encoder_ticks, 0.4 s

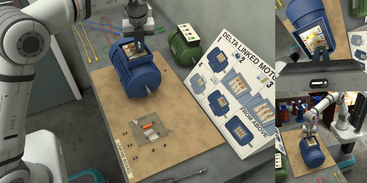R joints -27 31 73 0 76 -44, 600 272 242, 0 0 -100, 95 -33 0, 9. Torso joints 402. Base. Camera 374 -309 754, 21 59 -78, 92 -39 -5
1744,2397,2882,2049,2912,1545,9,402,0,0,2048

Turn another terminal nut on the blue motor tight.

1745,2397,2882,2050,2908,2155,0,402,0,0,2048
